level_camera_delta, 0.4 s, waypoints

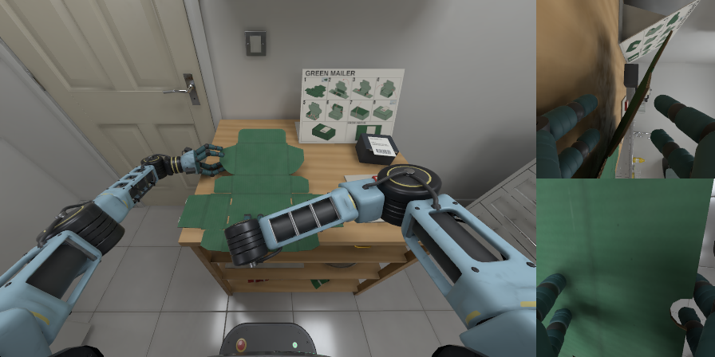R -40 518 241, 0 89 45, 0 45 -89, 104, tips 19 -61 131, 19 60 131, -19 60 131, -19 -61 131. L -176 447 514, 95 9 31, 8 -100 2, 50, tips 19 33 131, 19 -33 131, -19 -33 131, -19 33 131. Base. Head 0 47. Camera 504, 0 73 68, 100 0 0

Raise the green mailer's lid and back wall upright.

R500505499497500500485t500508502i500500500m500500500r500509503 L558496500506501502501t500500501i500500500m500500500r500500500 B500500500 E501500
